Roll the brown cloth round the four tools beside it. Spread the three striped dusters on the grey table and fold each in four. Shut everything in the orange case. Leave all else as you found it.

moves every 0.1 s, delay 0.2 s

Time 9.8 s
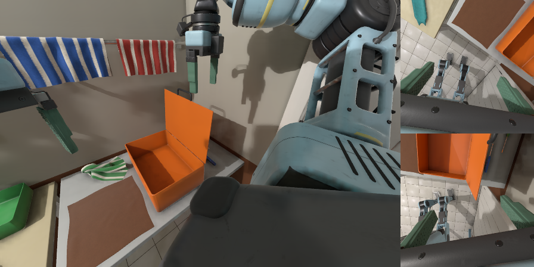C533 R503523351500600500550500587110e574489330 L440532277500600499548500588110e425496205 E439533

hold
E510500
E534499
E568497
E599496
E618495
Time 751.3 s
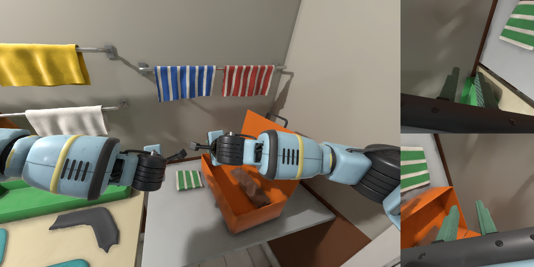C528 R509574366477546586488411544030e594547297 L459579353477546586512589455028e406522282 E495529

R502484520517500505500 L502482520517500504500
R502482520518500505500 L502482520517500504500
R502483519518500504500e498510500 L502482519517500504500e514503505
R501482519518500504500 L502481519518500505500e515503506
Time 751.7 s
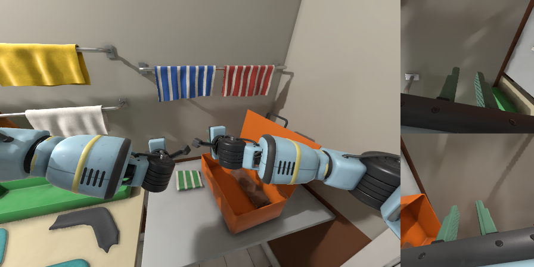C528 R509566375475521594495402521030e595552297 L460570362475522594505598479028e411524284 E495529

R501483518517500505500 L503481518518500505500e515504506
R502483517517500505500 L503482518517500505500e514509507
R502482516518500505500 L502481517517500504500e510512507
R503485516518500504500e495511500 L501484516517500504500e507519506
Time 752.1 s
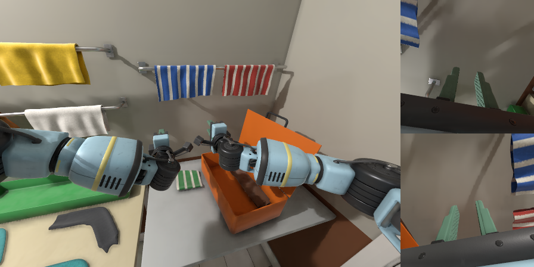C528 R510558383474495596501400495030e593556297 L461562370474494596498600505028e417526287 E495529

R503486515518500504500e488516501 L501485515517500505500e507519506
R502484513518500505500 L500485513517500505500e507519505
R503490511517501505500 L499488512517500505500e507522505
R503489511517500504500 L499488511518501504500e507525505
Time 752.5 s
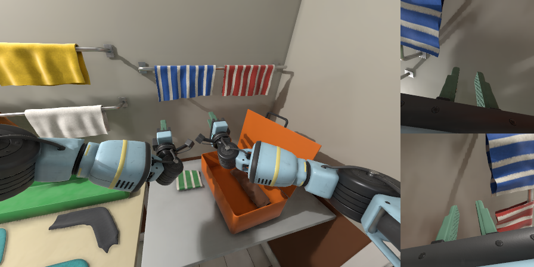C528 R511552390475468592508405470030e588563297 L462555377475469592491595530028e420534289 E495529

R502489511518500504500 L499487511518501504500e508524504
R502488510518500504500 L499488511517500505500
R502489508517500504500 L500488510516500505500
R503490508515500504500 L500489509515500504500
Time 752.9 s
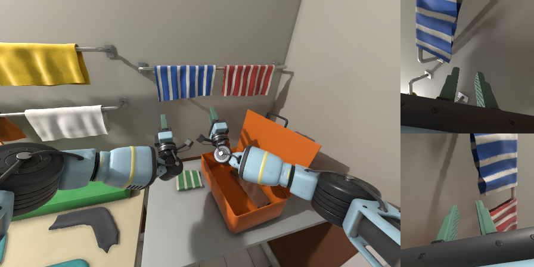C528 R512546395478445580514417446030e579566299 L461549382479444580486583554028e424543291 E495529

R502493506511500503500 L500492507511500503500e511518501
R501495503508500502500 L500495504507500502500e506515500
R500498501
L500499500
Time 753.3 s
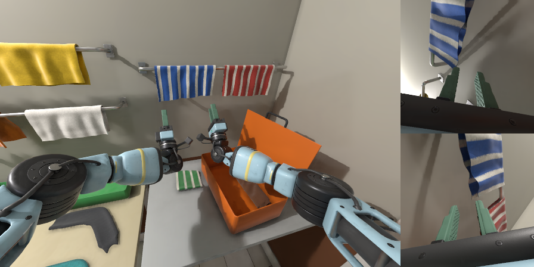C528 R513543398481430569518428433030e569567300 L461546385482430569482572567028e430550292 E495529

R500500500500500500500 L500501500500500500500
hold
hold
hold
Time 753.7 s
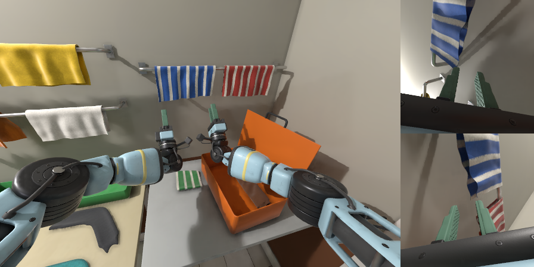C528 R513543398481430569518429432030e568567300 L461546385482430569482571568028e430551292 E495529

R499497501 L500496501
R498493503 L499492502
R496489504 L498489503
R495488504500500500497 L498488504
R495487504 L499486505
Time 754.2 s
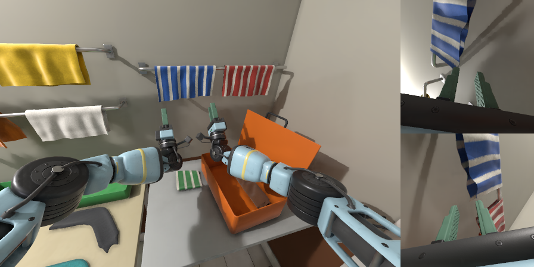C528 R512541399481430569518429432030e566565300 L461544386482430569482571568028e430549292 E495529

R495487504 L499486504
R497487504 L499488503
R498488502 L499490502
R499490501 L499490501
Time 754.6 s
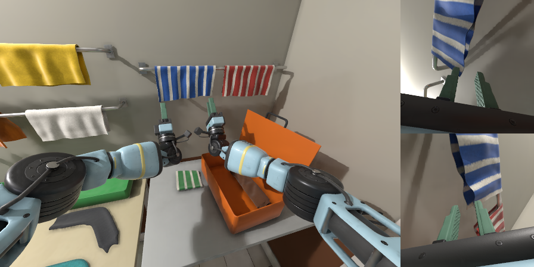C528 R510535401481430569518429432027e563563301 L460538388482430569482571568028e429547292 E495529

R499491500 L500491500
R500491500 L500492500
R500491500 L500492500
R500492500 L500492500
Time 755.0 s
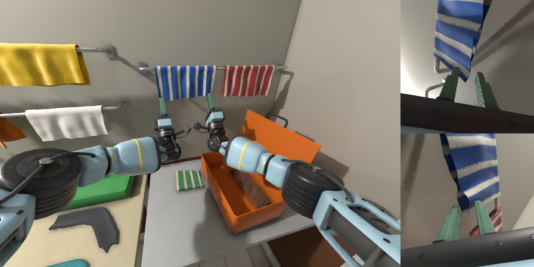C528 R509531401481430569518429432027e564561301 L460534388482430569482571568028e429545292 E495529

R500494500 L500494500
R501497500
hold
R500500501
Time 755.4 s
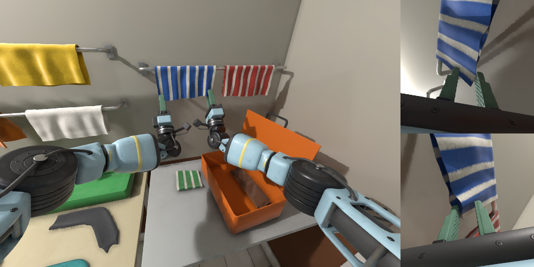C528 R509528401481430568518429432027e564559301 L460531388482430569482571568028e428543292 E495529

hold
hold
hold
hold
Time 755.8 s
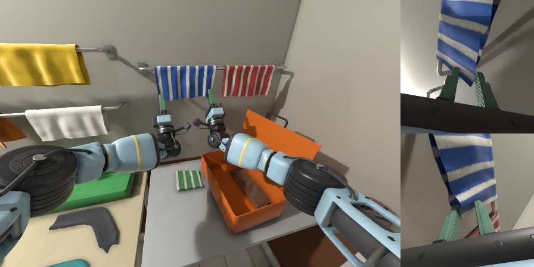C528 R509528401481430568518429432027e564559301 L460531388482430569482571568028e428543292 E495529

R500500500499500501493 L501500500500500500494
R500500499
R501500499500500500493 L500499500500500500492
R501500499
R500500499500500500495 L500499500500500500493
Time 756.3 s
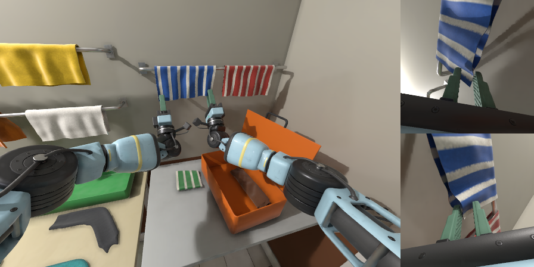C528 R509528401482430569518429432014e565560301 L460531388482430569482571568016e428543292 E495529

R500500499 L500500500
R500500499500500500495 L500500500500500500495
R500500499
R500500499
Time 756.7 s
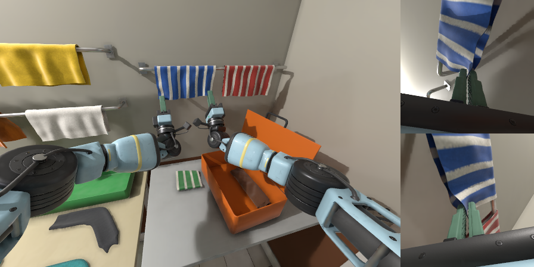C528 R510528401482430569518429432002e565560301 L460531388482430569482571568002e428543292 E495529

hold
hold
hold
hold
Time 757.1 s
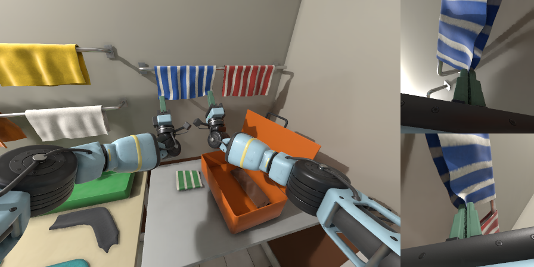C528 R510528400482430569518429432002e566560301 L460531388482430569482571568002e428543292 E495529

hold
R501502497498500500500 L501500497499500500500
R502503495497500499500 L501501494497500499500e494492499
R503505493495500499500 L502502491495500499500e490489498
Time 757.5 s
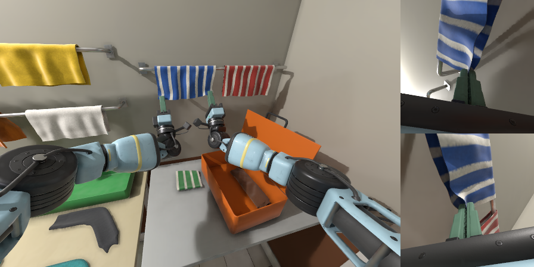C528 R510528400482430569518429433002e567560301 L460531388482430569482571568002e428543292 E495529

R503505492495500499500 L503503490494500499500e489491498
R503506491494500498500 L502504490494500498500e490493498
R503506491494500498500 L502503489495500498500
R502506492495500499500 L502503491495500499500
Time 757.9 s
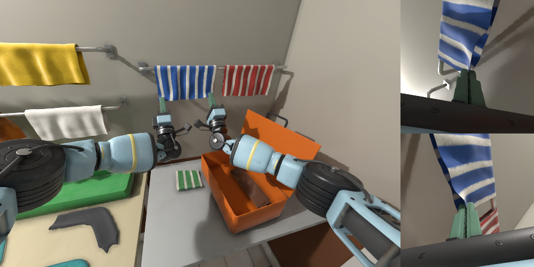C528 R511530397481436574517424438002e575561300 L461532384481436574483577562002e423538291 E495529

R501504494496500499500 L502503493496500499500
R501502497
L501500499
R500500500
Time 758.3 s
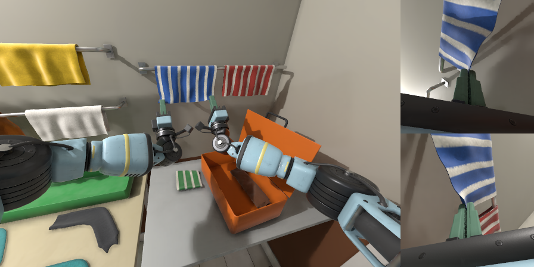C528 R511532393479441578515419443002e580562299 L462533380479441578485581557002e421537290 E495529

hold
hold
hold
hold
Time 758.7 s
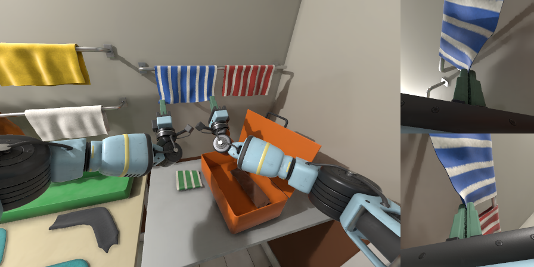C528 R511532393479441578515419443002e580562299 L462533380479441578485581557002e421537290 E495529

hold
R501500498498500499500 L500500497498500499500
R502499494496501499500 L501499493495500499500
R504497489492501498500 L502496487492500498500
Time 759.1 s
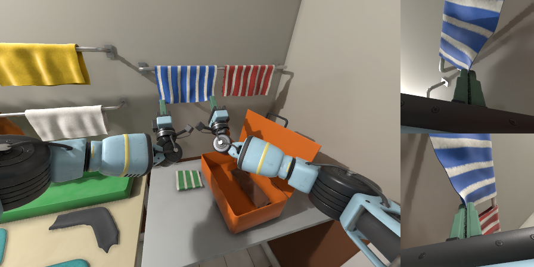C528 R511532393479442578515419444002e581562299 L462533380479441578485581557002e420537290 E495529

R504497484489500497500 L503495483490500497500
R505496481488500497500e525488495 L503496480488500497500e487483493
R505497480487500497500e523484495 L504496479487500497500e488482493
R505497480486500497500e522483494 L504495478486500496500e489484493
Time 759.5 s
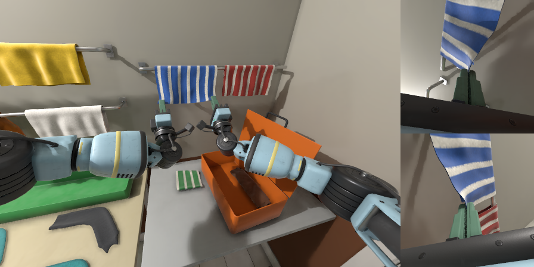C528 R513531387478453585512412454002e590560297 L463532374478452585488588546002e415531287 E495529

R505497479486500497500e520482494 L503496478487499496500e490486493
R504498479487500496500e516481495 L503497478487499497500
R503499478487500496500e514481495 L504498477487500497500
R503499478486500497500e512481495 L503498477487500496500
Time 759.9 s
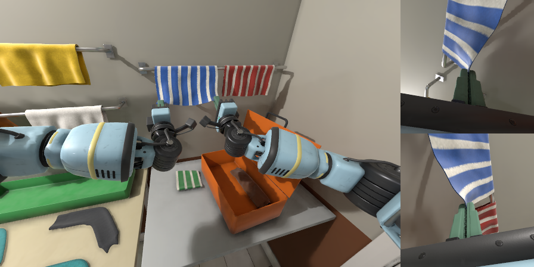C528 R515530378476471593507404472002e598552295 L465530365475471593492596528002e410525284 E495529

R503500477486500497500e511481495 L502499477486500496500
R503499476486500497500e509480495 L502499476486500496500
R503500476486500497500e508481495 L502501475487500497500
R502499476487499497500e506481495 L501500475487500497500
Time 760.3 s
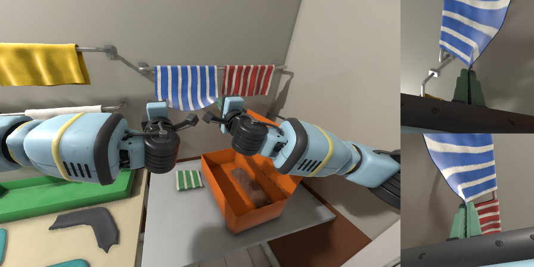C528 R517530368475491596502400492002e603544293 L466529354475492596498600508002e407520282 E495529

R502501476486499496500 L502501476486500496500
R503500476486500496500 L502500476487499496500
R503500476487500497500 L502500476487499497500
R501502477487500497500 L500501477487500497500
